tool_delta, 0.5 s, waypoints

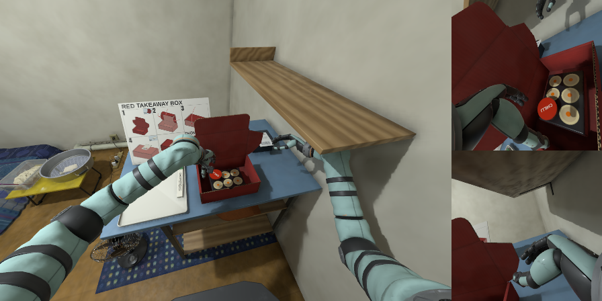R 214 402 479, -90 42 12, 13 0 99, 26, tips 13 20 105, 18 58 106, 4 58 105. L -61 468 402, 0 100 0, -37 0 -93, 70, tips 13 2 104, 18 -81 105, 3 -81 105. Base. Head -11 36. Camera 1386, 1 68 74, 100 -2 0

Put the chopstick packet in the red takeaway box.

R500500500500500500499 L402580505499500571501t500499500i500499500m500500500 B500500500
